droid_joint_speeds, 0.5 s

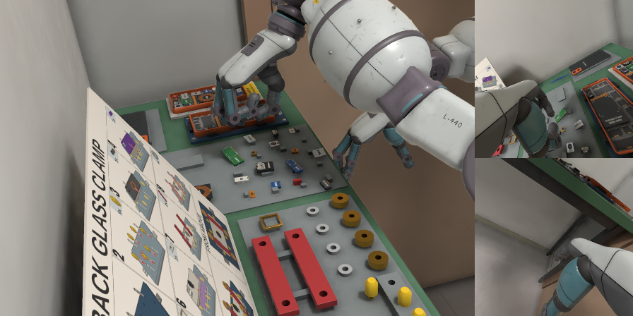R joints -16 13 -15 121 -6 -62 20, 351 -147 677, -9 -2 -100, 100 3 -9, 119, tips 21 -14 152, 30 130 154, 6 130 154. L joints 44 20 -53 112 1 -108 72, 611 23 916, 0 5 -100, -92 -40 -2, 5, tips 24 -40 133, 27 -76 135, 8 -54 93. Torso joints 553. Base. Camera 585 902 1407, 6 -84 -54, -99 1 -11

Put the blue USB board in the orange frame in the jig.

[0.00, 0.00, 0.00, 0.00, 0.00, 0.00, 0.00, 0.00, 0.000, 0.000, 0.000, 0.000, 0.000, 0.000, 0.000, 0.000, 0.000, -0.27, 0.26, 0.11, 0.34, -0.01, -0.01, 0.16, 0.96, 0.000, 0.000, 0.000, 0.000, 0.000, 0.000, 0.000, 0.000, 0.000, 0.001, 0.000, 0.000, 0.000]
